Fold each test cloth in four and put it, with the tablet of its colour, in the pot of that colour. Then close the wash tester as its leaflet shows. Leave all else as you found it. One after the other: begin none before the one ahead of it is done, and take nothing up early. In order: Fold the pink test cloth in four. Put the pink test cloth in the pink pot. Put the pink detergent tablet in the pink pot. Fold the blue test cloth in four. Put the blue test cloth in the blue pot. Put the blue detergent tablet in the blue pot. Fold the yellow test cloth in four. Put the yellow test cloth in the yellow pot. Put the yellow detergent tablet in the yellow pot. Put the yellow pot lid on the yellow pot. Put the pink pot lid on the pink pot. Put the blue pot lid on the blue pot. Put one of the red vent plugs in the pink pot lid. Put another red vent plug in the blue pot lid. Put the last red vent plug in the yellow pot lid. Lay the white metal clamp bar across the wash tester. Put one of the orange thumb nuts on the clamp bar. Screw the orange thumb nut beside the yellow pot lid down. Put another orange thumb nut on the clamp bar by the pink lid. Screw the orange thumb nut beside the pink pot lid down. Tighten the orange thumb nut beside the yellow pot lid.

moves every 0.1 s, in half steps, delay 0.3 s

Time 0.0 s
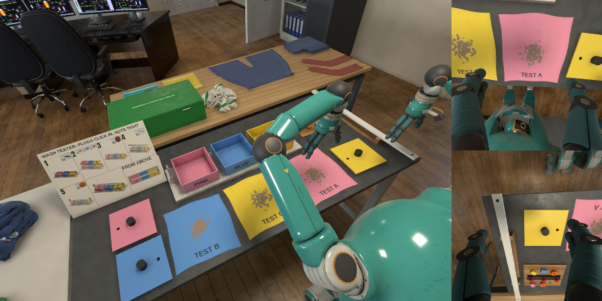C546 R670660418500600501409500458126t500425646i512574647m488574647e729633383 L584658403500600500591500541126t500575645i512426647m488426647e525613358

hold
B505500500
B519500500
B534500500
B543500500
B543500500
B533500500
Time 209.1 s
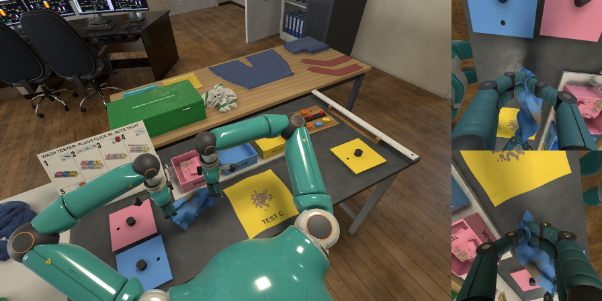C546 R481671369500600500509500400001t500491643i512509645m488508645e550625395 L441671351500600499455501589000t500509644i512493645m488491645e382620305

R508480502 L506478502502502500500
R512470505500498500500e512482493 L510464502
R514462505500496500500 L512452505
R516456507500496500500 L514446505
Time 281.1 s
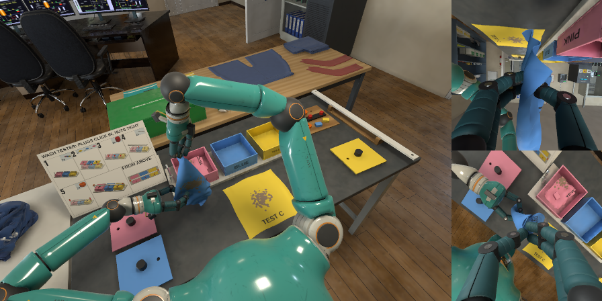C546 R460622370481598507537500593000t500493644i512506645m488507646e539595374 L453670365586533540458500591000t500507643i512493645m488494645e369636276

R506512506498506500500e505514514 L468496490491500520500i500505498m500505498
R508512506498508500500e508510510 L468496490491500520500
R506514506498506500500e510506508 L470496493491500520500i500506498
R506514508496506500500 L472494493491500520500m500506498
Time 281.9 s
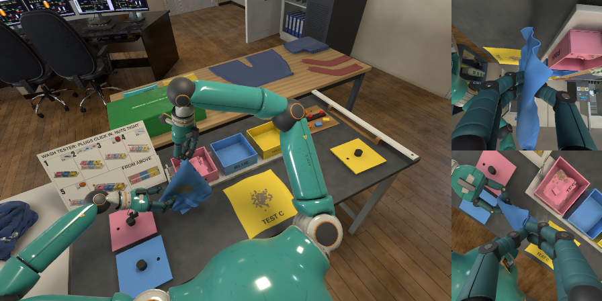C546 R463627373482598505546504589000t500493644i512506645m488507646e541600379 L440668361574558535457500590000t500507644i512494646m488494645e370631271

R506514506498506500500 L478482495491502518500i500507497
R506512506498508500500 L480480497491502520500
R506512508496508500500 L482480497491500520500
R506514506496506500500 L484480497491500520500
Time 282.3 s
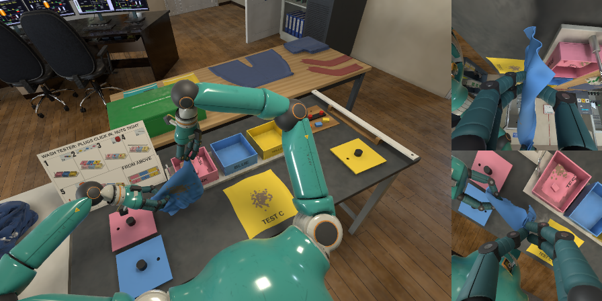C546 R464630374482598505550505586000t500493644i512506645m488507646e543601380 L435666360565570531457500590000t500507644i512494646m488495646e371628272

R506514506498506498500 L484478497489500520500
R508514506498506498500 L486476499491500520500
R508514506498508500500 L486474499491500520500
R508514506498508500500 L490474500491500520500
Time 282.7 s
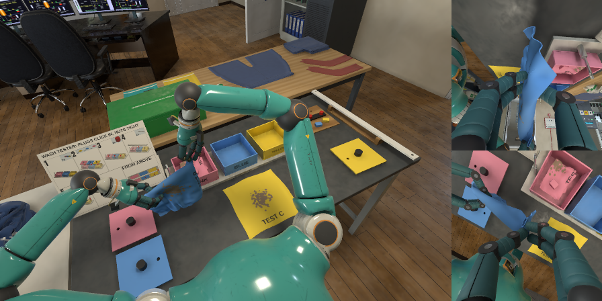C546 R465633376483598503555507583000t500493644i512506645m488507646e545603382 L430662359554580525458500591000t500507644i512494646m488495646e373625276

R506514508498506500500 L492474502491500520500
R506514508498506500500 L496474504491500518500
R506514506498508500500 L498472506491500518500
R506514506496508500500 L500472506491500520500e516484541
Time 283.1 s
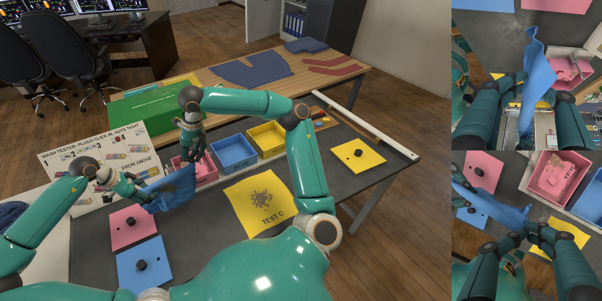C546 R467636377483599503559508580000t500493644i512506645m488507646e547604383 L427656359541589520458500591000t500507644i512494646m488495646e375620281

R508512506496506500500 L502472506491500520500e516488543
R508514506498506500500 L502474506491500520500
R506514506498506500500 L502472506491500518500
R506512506498506498500 L502474506491500518500
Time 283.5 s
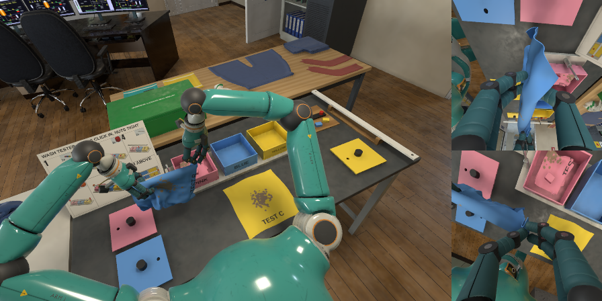C546 R468639379484599501564510577000t500493644i512506645m488507646e549606384 L426650360528595514458500591000t500507644i512494646m488495646e379616289

R504508504 L502480504493500514500
R502506502500504500500 L502486504496500508500
R502502502 L500492502498500504500
hold
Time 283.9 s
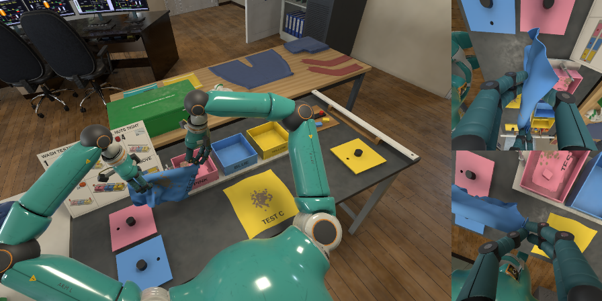C546 R469642380484599501567510574000t500493644i512506645m488507646e550607385 L426644361516599507458500591000t500507644i512494646m488495646e383611296

R500500500
hold
hold
hold
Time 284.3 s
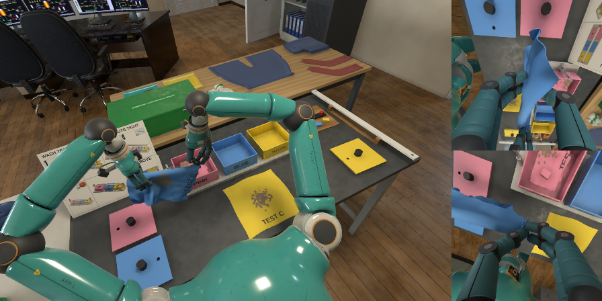C546 R470642381484599501568510573000t500493644i512506645m488507646e550607385 L427643361513599506458500591000t500507644i512494646m488495646e384611297

hold
hold
hold
hold
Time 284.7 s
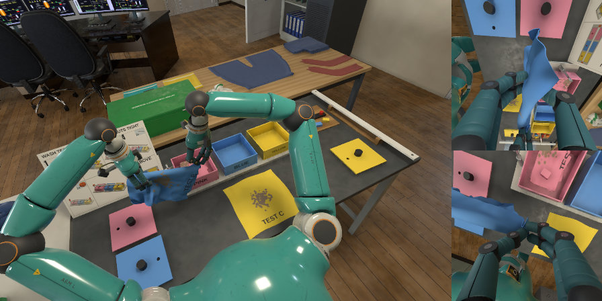C546 R470642380484599501568510573000t500493644i512506645m488507646e550607385 L427643361513599506458500591000t500507644i512494646m488495646e384611297

hold
hold
B498500500
B487500500
